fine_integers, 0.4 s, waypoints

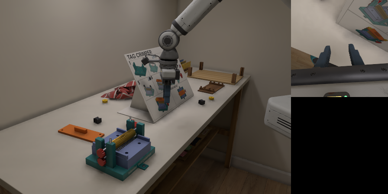R 381 474 111, -1 0 -100, 94 -34 -1, 42. Base. Camera -431 866 437, 88 -33 -34, -34 -94 2
38125,47395,11082,-25631,-18067,85,4174,0,0,0

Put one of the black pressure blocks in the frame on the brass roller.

45451,33737,8743,-22452,-21957,43,4174,1,0,0
